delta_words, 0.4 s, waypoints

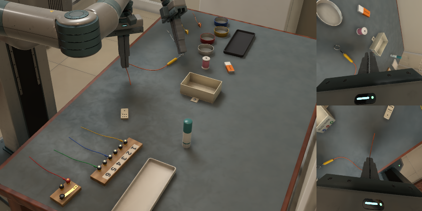R -105 808 1213, 2 100 -7, -96 0 -30, 1. L 96 788 1275, 23 73 -65, 34 -68 -65, 6. Camera 1653, 1 63 77, 100 -1 0

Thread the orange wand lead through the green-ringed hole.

R right 50 down 17 near 4 ccw 33 open 1 L right 3 near 8 tipnear 8 cw 5 tipright 2 open 1
